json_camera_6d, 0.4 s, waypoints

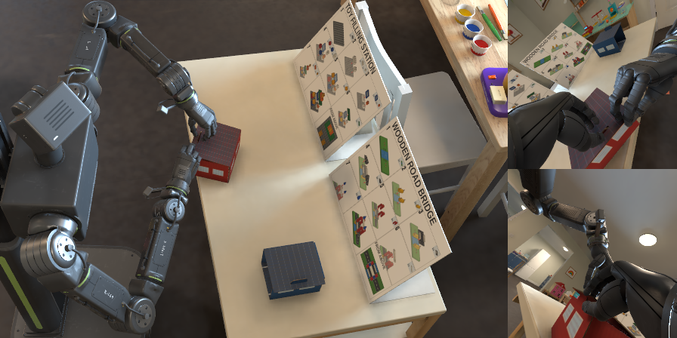R -187 -49 1918, 18 -45 88, 26 -84 -48, 9, tips 11 28 104, 20 46 103, 5 52 105, -9 35 51, -19 34 46. L -156 -97 1926, -12 56 82, -91 -39 13, 14, tips 13 -26 105, 18 -52 105, 4 -52 105, -11 -52 102, -23 -54 91. Base. Camera 1680, 7 -55 -83
{"right": {"position": [-0.187, -0.049, 1.918], "rotation": [-0.948, -0.316, 0.034, 0.262, -0.836, -0.482], "gripper": 0.009, "thumb": [0.011, 0.028, 0.104], "index": [0.020, 0.046, 0.103], "middle": [0.005, 0.052, 0.105], "ring": [-0.009, 0.035, 0.051], "little": [-0.019, 0.034, 0.046]}, "left": {"position": [-0.156, -0.097, 1.926], "rotation": [-0.393, 0.733, -0.556, -0.912, -0.389, 0.131], "gripper": 0.014, "thumb": [0.013, -0.026, 0.105], "index": [0.018, -0.052, 0.105], "middle": [0.004, -0.052, 0.105], "ring": [-0.011, -0.052, 0.102], "little": [-0.023, -0.054, 0.091]}, "base": [0.000, 0.000, 0.000]}

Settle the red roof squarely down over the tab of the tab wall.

{"right": {"position": [-0.187, -0.049, 1.918], "rotation": [-0.948, -0.316, 0.034, 0.262, -0.836, -0.481], "gripper": 0.008, "thumb": [0.011, 0.028, 0.104], "index": [0.021, 0.046, 0.103], "middle": [0.004, 0.051, 0.105], "ring": [-0.009, 0.034, 0.051], "little": [-0.018, 0.034, 0.046]}, "left": {"position": [-0.156, -0.098, 1.925], "rotation": [-0.355, 0.746, -0.564, -0.927, -0.358, 0.109], "gripper": 0.003, "thumb": [0.013, -0.032, 0.105], "index": [0.018, -0.047, 0.105], "middle": [0.003, -0.048, 0.106], "ring": [-0.011, -0.047, 0.102], "little": [-0.023, -0.050, 0.091]}, "base": [0.000, 0.000, 0.000]}
